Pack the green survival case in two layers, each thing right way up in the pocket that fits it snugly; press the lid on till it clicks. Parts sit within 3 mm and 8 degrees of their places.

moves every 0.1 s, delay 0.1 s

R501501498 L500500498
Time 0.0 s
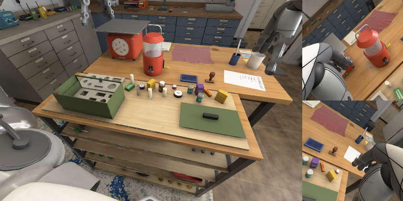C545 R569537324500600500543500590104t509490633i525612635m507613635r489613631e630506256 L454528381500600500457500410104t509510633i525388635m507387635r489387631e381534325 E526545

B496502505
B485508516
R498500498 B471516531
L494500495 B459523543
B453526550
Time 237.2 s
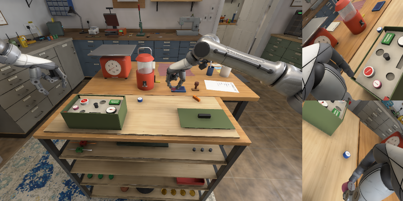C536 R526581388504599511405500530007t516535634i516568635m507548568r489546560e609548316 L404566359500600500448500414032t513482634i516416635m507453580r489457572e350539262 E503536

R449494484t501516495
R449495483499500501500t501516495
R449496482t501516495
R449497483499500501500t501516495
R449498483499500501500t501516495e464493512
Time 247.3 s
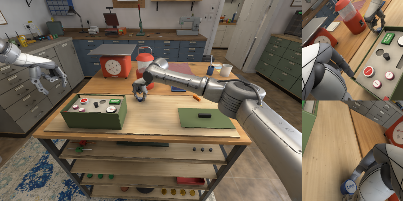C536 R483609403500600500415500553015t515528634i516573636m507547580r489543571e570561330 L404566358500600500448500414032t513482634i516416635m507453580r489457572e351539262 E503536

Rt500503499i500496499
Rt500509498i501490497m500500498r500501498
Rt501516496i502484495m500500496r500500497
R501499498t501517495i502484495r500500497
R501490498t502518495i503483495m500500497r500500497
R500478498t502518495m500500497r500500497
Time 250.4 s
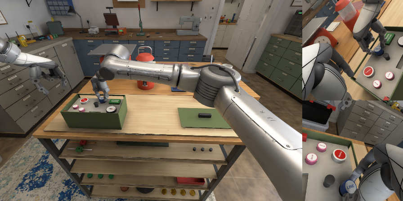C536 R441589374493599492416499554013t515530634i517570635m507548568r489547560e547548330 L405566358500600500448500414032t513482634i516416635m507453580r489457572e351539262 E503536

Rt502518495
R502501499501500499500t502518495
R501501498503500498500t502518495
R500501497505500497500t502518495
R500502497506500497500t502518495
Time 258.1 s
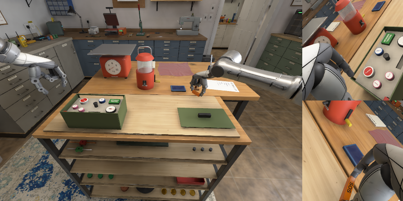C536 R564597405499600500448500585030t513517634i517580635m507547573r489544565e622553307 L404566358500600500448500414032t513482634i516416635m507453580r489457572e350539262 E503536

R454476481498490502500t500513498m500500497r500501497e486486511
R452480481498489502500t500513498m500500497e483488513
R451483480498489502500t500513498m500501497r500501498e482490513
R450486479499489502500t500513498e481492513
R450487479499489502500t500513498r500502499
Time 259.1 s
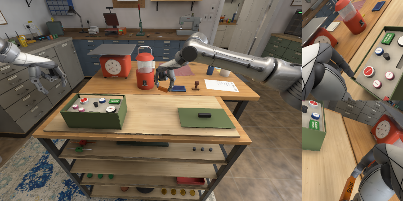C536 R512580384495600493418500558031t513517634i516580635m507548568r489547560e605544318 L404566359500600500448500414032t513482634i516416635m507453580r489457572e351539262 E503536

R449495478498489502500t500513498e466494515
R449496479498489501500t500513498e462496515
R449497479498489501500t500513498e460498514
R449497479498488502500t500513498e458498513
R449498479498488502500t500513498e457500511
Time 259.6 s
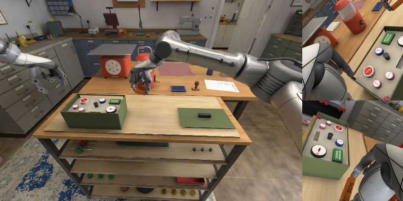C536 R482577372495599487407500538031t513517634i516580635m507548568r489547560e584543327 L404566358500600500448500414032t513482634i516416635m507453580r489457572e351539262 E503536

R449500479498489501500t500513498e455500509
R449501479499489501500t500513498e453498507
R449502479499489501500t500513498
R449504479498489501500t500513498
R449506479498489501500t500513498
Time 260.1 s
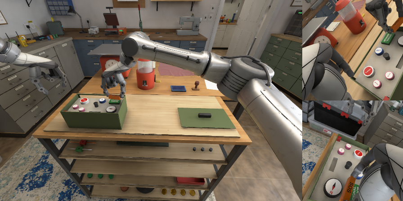C536 R457577362497599483402500520031t513517634i516580635m507548568r489547560e565543330 L404566358500600500448500414032t513482634i516416635m507453580r489457572e351539262 E503536

R454512480498490501500t500513498
R463517483499491501500t500513498
R476520488499494501500t500513498
R490520494500497501500t500513498e488507498
R499515498t500513498
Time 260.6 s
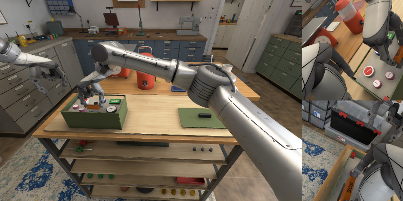C536 R438585354499598480400500504031t513517634i516580635m507548568r489547560e543548329 L405566358500600500448500414032t513482634i516416635m507453580r489457572e351539262 E503536

R502507499t499513498
Rt499513498
Rt499513498
Rt499513498
R501501500499500500500t499513498
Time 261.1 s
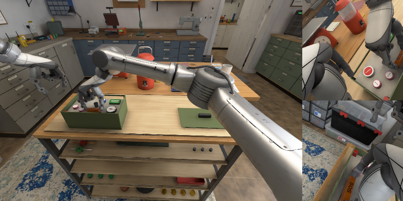C536 R437588354499598480400500504031t513517634i516580635m507548568r489547560e543550329 L405566358500600500448500414032t513482634i516416635m507453580r489457572e351539262 E503536

R501503500498500501500t499513498
R501504500497501501500t499513498
R501504499t499513498
R501503499t499513498
R501503499t499513498
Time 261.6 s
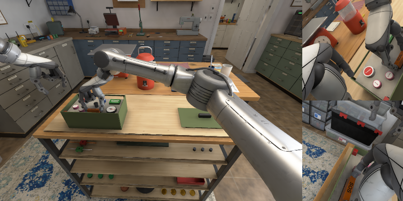C536 R437589355498597477400499505031t513517634i516580635m507548568r489547560e542551329 L405566358500600500448500414032t513482634i516416635m507453580r489457572e351539262 E503536

R501502499501500500500t499513498
R501501499502500500500t499513498
R501500498505500500500t499513498
R501501496509500500500t499513498
R501501495512500500500t499513498
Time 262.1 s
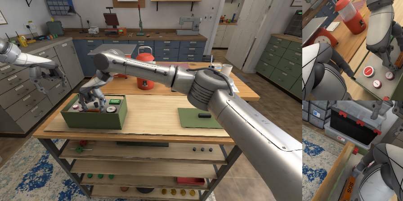C536 R437590355498598482400499505031t513517634i516580635m507548568r489547560e543551329 L405566358500600500448500414032t513482634i516416635m507453580r489457572e351539262 E503536

R501501494512500500500t499513498
R501501495509499500500t499513498
R501501497505499500500t499513498
Rt499513498
Rt499513498
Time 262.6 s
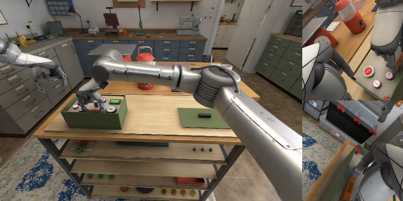C536 R437590354499600497400499504031t513517634i516580635m507548568r489547560e547549330 L405566359500600500448500414032t513482634i516416635m507453580r489457572e351539262 E503536

Rt499513498
Rt499507499i501494499
Rt500499500i500499500
Ri500501500
hold
Rt500499500i500501500
Ri500501500
Rt499496500i500504500
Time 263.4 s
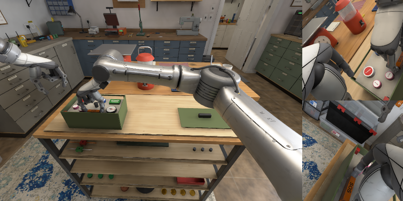C536 R437591354499600497400499504034t513515634i516582635m507548568r489547560e547549330 L405566359500600500448500414032t513482634i516416635m507453580r489457572e351539262 E503536

Rt500497500
Rt500499500i500504500m500499504r500498504
Rt500501500m500499506r500499505
R502495499500501500500t501504500i500496500m500499512r500497511
R503485499500502500500t501507500i500492500r500498508
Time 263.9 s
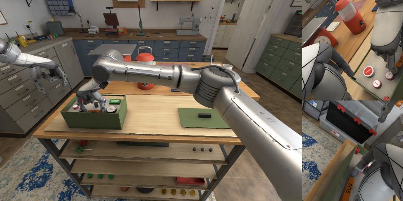C536 R437590354499600497400499504038t512513634i516587635m507547573r489546564e547549330 L405566358500600500448500414032t513482634i516416635m507453580r489457572e351539262 E503536

R514478500500505500500t502510500i500489500
R531477501500511500500t501509500i500489500
R547481503500516500500t501508500i500493500e546480500
R555487504500518500500t501508500i500495500
R557492503500519499500t499499500
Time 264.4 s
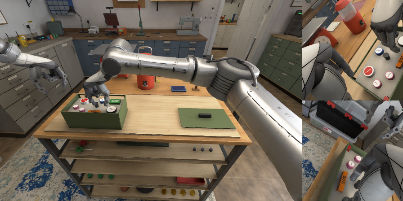C536 R449581355498600497402499519019t514524634i516573635m507547580r489544571e560542330 L405566358500600500448500414032t513482634i516416635m507453580r489457572e351539262 E503536

R557496503500519499500t500503499i501492498m500500498r500500499
R557498503500519499500t500501500i500498500m499500500r500500501
R557500504500519499500t501504500r500500501
R558501504500519499500m500500501e546493484
R558502504500519499500i500498500r500500499e546493481
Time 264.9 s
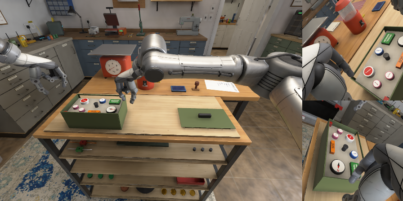C536 R481578358498600499416499554013t515529634i517569635m506547580r489544572e593539323 L404566359500600500448500414032t513482634i516416635m507453580r489457572e351539262 E503536

R559504504499519499500t500506499i501493498m500500498r500500498
R558505504499519499500t500501500i499501500m500501500r500500499
R557505504500519499500m500500501r500500501
R558506504500520499500i499504501m500500501r500500501
R558508504500520499500
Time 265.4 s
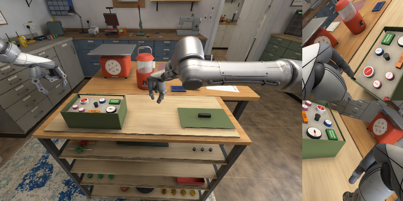C536 R511580360498600500439499580010t515532634i516569635m507547580r489544571e615539312 L404566359500600500448500414032t513482634i516416635m507453580r489457572e351539262 E503536

R557509504500519499500e531498474
R557511504500519499500e529497473
R556511504500519499500
R556514504499519499500
R556517504499519499500
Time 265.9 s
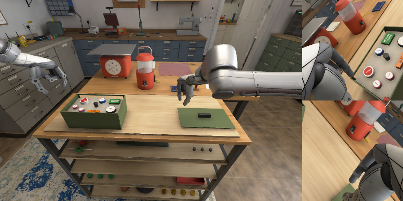C536 R537584363498600500468499595011t515531634i516569635m507547580r489544571e628539300 L404566359500600500448500414032t513482634i516416635m507453580r489457572e351539262 E503536

R553521504500518499500
R549525503500517499500
R538527502500514499500
R523527501500510499500
R511520500500506499500e502505499
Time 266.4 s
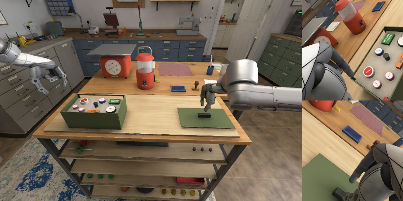C536 R564596365499600500500500600011t515531634i516569635m507547580r489544571e639546288 L404566359500600500448500414032t513482634i516416635m507453580r489457572e350539262 E503536

hold
R501502499
hold
R500501499
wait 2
R500501500
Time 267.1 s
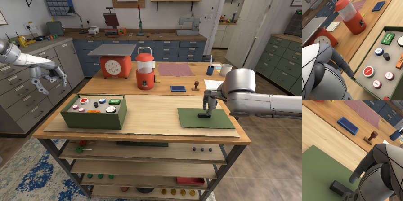C536 R565600365500600500503500600011t515531634i516569635m507547580r489544571e639547288 L404566359500600500448500414032t513482634i516416635m507453580r489457572e350539262 E503536

hold
hold
hold
R500505498
R501510498
R501513499
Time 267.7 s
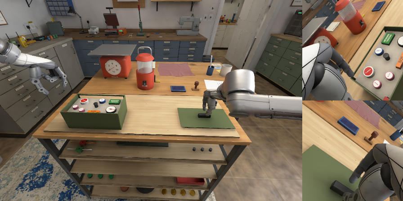C536 R565602365500600500503500600011t515531634i516569635m507547580r489544571e639548288 L404566359500600500448500414032t513482634i516416635m507453580r489457572e350539262 E503536

R501512499
R500512499
R500510499
R500506499
hold
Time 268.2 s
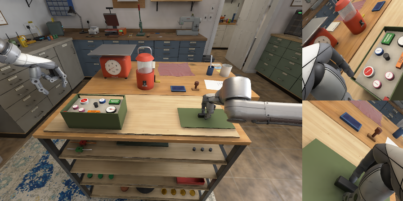C536 R565607365500600500503500600011t515531634i516569635m507547580r489544571e639551288 L404566359500600500448500414032t513482634i516416635m507453580r489457572e350539262 E503536

hold
R501501499t500501500i500498500
Rt501504500i501495500
hold
Ri500495500
Rt500503501i499500500
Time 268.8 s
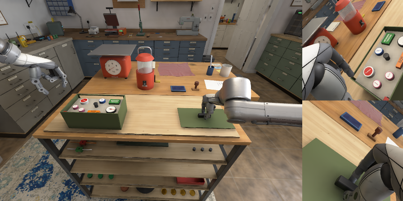C536 R566607365500600500503500600005t516535634i517565636m507547580r489544571e639551288 L404566359500600500448500414032t513482634i516416635m507453580r489457572e350539262 E503536

hold
Rt500505499i501492498
Rt502517493i504479492m500500497r500500497
Rt503528487i506469485
Rt503531486i506468484m500500496r500500497
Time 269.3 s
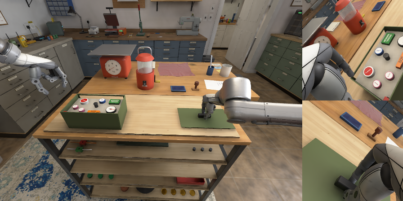C536 R566607365500600500503500600002t516536634i518563635m507547578r489544570e639551288 L404566359500600500448500414032t513482634i516416635m507453580r489457572e350539262 E503536

R500498499t503532486m500500497r500500497
R500489499t504531486m500500497r500500497
R497479499t504531486m500500497r500500497
R486468499t504531486m500500497r500500497
R473463499t504531486m500500497r500501497e485479518
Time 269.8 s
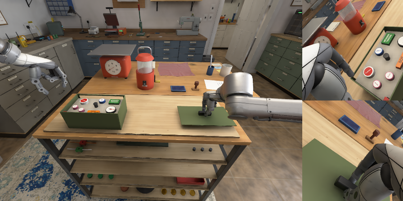C536 R563600365499600500503500600002t516537634i518562635m507547573r489544565e638547289 L404566359500600500448500414032t513482634i516416635m507453580r489457572e350539262 E503536

R461465499t504531486m500500497r500501497e477481527
R453471499t504531486m500500497e470484533
R449477500t504531486m500500497r500501498e465487536
R448480500t504531486m500501498e461488536
R447483499t504531486m500501498r500501499e459489534
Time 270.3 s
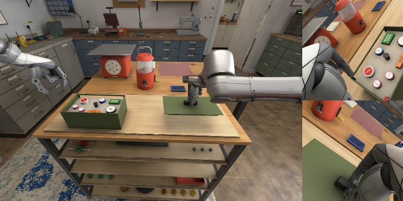C536 R539585365500600500503500600002t516537634i518562635m507548569r489545561e622540305 L404566359500600500448500414032t513482634i516416635m507453580r489457572e350539262 E503536

R446485499t504531486r500501499e455487532
R446487499t504531486
R446487499t504531486
R446488498t504531486
R446489499t504531486
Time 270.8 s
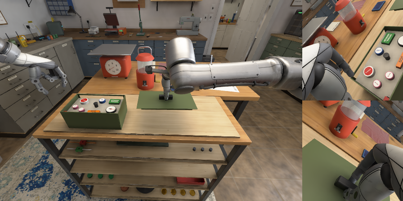C536 R511578365500600500504500600002t516537634i518562635m507548568r489546560e598535320 L404566359500600500448500414032t513482634i516416635m507453580r489457572e351539262 E503536

R445490499t504531486
R446492499t504531486e446489514
R446492498t504531486e446489510
R446492498t504531486e445491507
R445493499t504531486e444492504
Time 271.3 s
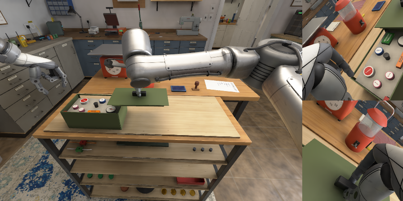C536 R484574365500600499503501600002t516537634i518562635m507548568r489546560e576532327 L404566358500600500448500414032t513482634i516416635m507453580r489457572e351539262 E503536

R446494499t504531486e444493501
R446495499t504531486e443495498
R446497499t504531486e443498495
R445498499501500501500t504531486e442498491
R447500499t504531486e443500488
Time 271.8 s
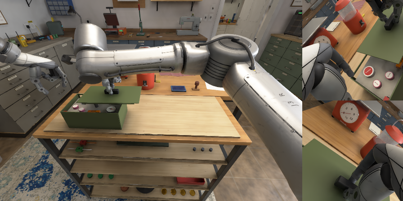C536 R452572365500600499504501600002t516537634i518562635m507548568r489546560e540529326 L405566358500600500448500414032t513482634i516416635m507453580r489457572e351539262 E503536

R455503499t504531486e451501487
R466507499t504531486
R482512500t504531486
R495514500t504531486
R502510500t504531486
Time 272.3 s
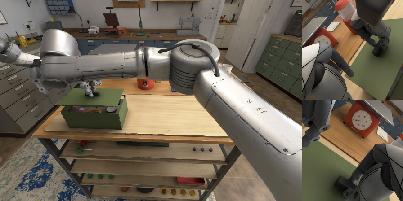C536 R436577365500600499504501600002t516537634i518562635m507548568r489546560e525532322 L405566359500600500448500414032t513482634i516416635m507453580r489457572e352539262 E503536

Rt504531486
Rt504531486
Rt504531486
Rt504531486
Rt504531486
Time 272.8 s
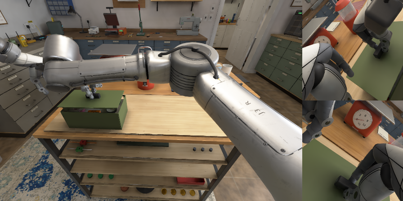C536 R436578365500600500504500600002t516537634i518562635m507548568r489546560e525533322 L405566358500600500448500414032t513482634i516416635m507453580r489457572e351539262 E503536

R503499499t504531486
Rt504531486
Rt504531486
Rt504531486
Rt504531486
Rt504531486
R502499498500501501500t504531486
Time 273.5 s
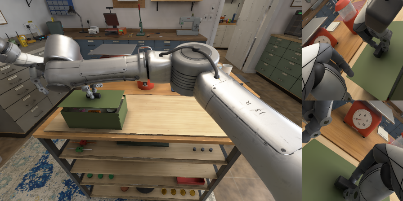C536 R437578365500600500504500600002t516537634i518562635m507548568r489546560e525533322 L405566358500600500448500414032t513482634i516416635m507453580r489457572e351539262 E503536

R501500497498502502500t504531486
R501502497497502503500t504531486
R501504498t504531486
R501504499t504531486
R501504499t504531486i506469485
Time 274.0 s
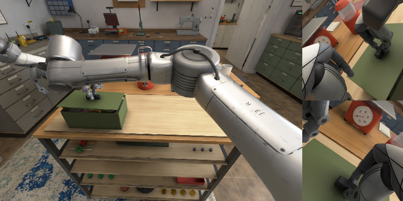C536 R437579364497600497506503600002t516537634i518562635m507548568r489546560e526534323 L405566358500600500448500414032t513482634i516416635m507453580r489457572e351539262 E503536

R501503498t504531486
R502503499t504531486
R503502500t504531486
R504501501t504531486
R503500500501500500500t504531486
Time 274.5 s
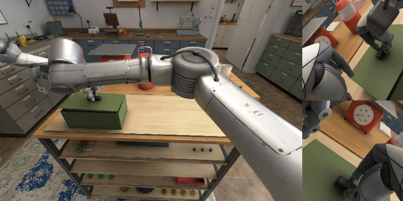C536 R437581365497600497506503600002t516537634i517562635m507548567r489546560e527536323 L405566358500600500448500414032t513482634i516416635m507453580r489457572e351539262 E503536

R502501499502501499500t504531486
R501502498503501498500t504531486
R500502497503500498500t504531486
R500502497503500499500t504531486
R501502498502500499500t504531486
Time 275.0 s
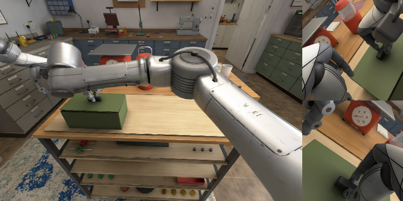C536 R437582365499600501506499600002t516537634i517562635m507548567r489546560e526536323 L405566358500600500448500414032t513482634i516416635m507453580r489457572e351539262 E503536

R501501498t504531486
R501500499501500500500t504531486
Rt504531486
Rt504531486
Rt504531486
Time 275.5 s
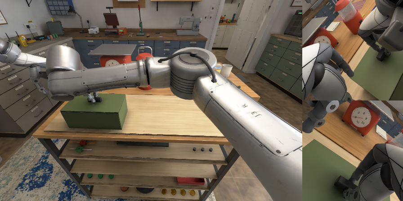C536 R437583365500600503506497600002t516537634i517562635m507548567r489546560e525536323 L405566358500600500448500414032t513482634i516416635m507453580r489457572e351539262 E503536

R501500498t504531486
R501502498t504531486
R501505499t504531486
R502506499t504531486
R502509499t504532486
R501512499t504531486
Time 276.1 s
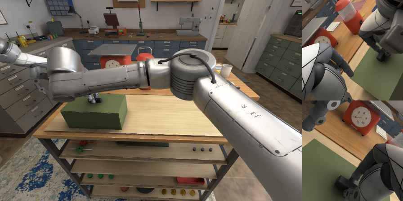C536 R437584365499600504506497600002t516537634i517562635m507548567r489546560e525537323 L405566359500600500448500414032t513482634i516416635m507453580r489457572e351539263 E503536

R501515499t504531486
R501518499t503530487i506468484e497505500
R501519499t503530487e497505500
R501521499t503530487e497507500
R501522499t503530487e497508500
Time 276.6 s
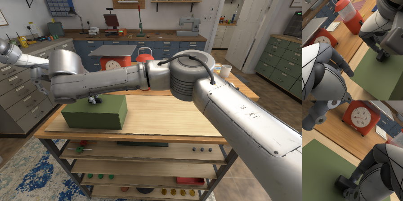C536 R436585366499600504506496600002t516537633i518563635m507548567r489546560e525538324 L404566359500600500448500414032t513482634i516416635m507453580r489457572e351539264 E503536

Rt503530487e498507500
Rt503530487
Rt503530487
Rt503530487
R501518499t503530487
R501512499t503530487
R501506499t503530487
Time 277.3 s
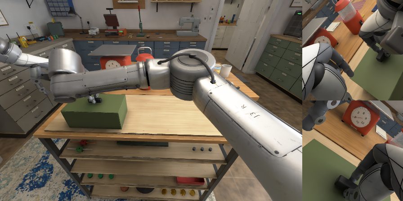C536 R436584366499600504507496600002t516537633i518563635m507548567r489546560e525537324 L404566359500600500448500414032t513482634i516416635m507453580r489457572e351540264 E503536

R501502499t503530487
R501499498t503530487
R502497498t504531487
R502496498t504531487
R501496498t504531487
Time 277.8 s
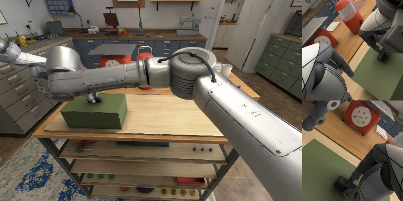C536 R437583365500600503506497600002t516537634i518562635m507548567r489546560e525536323 L405566359500600500448500414032t513482634i516416635m507453580r489457572e351539262 E503536

Rt504531486
Rt504531486
Rt504531486
Rt504531486
R502498498t504531486
R502500498t501516494i502483493
Rt500499500i500499500
Ri500501500
hold
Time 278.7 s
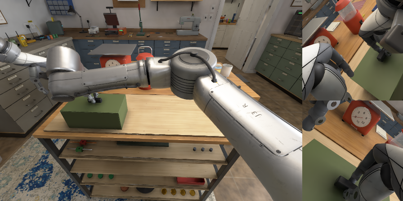C536 R437583364500600503506497600005t516535634i517564636m507548567r489546560e526536323 L405566358500600500448500414032t513482634i516416635m507453580r489457572e351539262 E503536

R501501499t500499500i500500499
hold
Rt499495500i500504500m500500501r500500501
Rt499494500i499507500m500500502r500498505
Rt499496500m500499508r500497507
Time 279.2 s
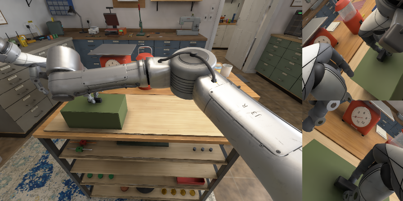C536 R437583365500600503506497600008t516533634i517566635m507548568r489546560e525536323 L405566359500600500448500414032t513482634i516416635m507453580r489457572e351539262 E503536

Rt500499500i499503500m500499505r500497507
R502495499t500501500m500499508r500499506
R502484498i500499500m500500506
R504471497
R508460496r500500501e503473495
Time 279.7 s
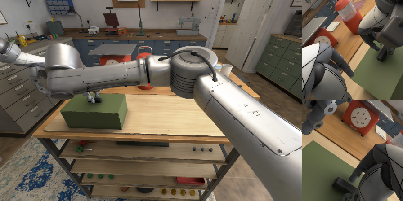C536 R437581365500600503506497600013t515530634i516572636m507547578r489543570e525535322 L405566359500600500448500414032t513482634i516416635m507453580r489457572e351539262 E503536

R517454493m499500501
R526453489
R535461487e530468498
R541470485e537464496
R538483485e534476498
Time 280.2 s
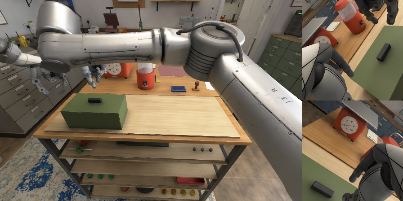C536 R449557360499600504506496600013t515530634i517571636m506547580r489543571e540517321 L405566359500600500448500414032t513482634i516416635m507453580r489457572e351539262 E503536

R529499488e524492501
R517508493
hold
hold
hold
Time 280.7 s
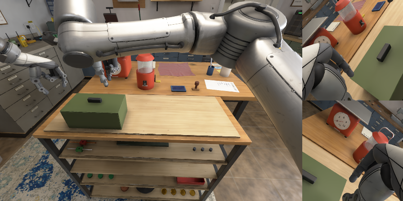C536 R459556356499600503506497600013t515530634i517571636m506547580r489543571e548515322 L404566359500600500448500414032t513482634i516416635m507453580r489457572e351539262 E503536

hold
hold
hold
hold
hold
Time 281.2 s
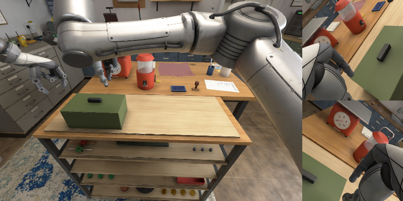C536 R459556356500600503506497600013t515530634i517571636m506547580r489543571e548515322 L405566359500600500448500414032t513482634i516416635m507453580r489457572e351539262 E503536

hold
hold
hold
hold
hold
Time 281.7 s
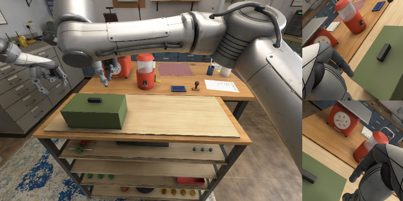C536 R459556356500600503506497600013t515530634i517571636m506547580r489543571e548515322 L405566359500600500448500414032t513482634i516416635m507453580r489457572e351539262 E503536

done
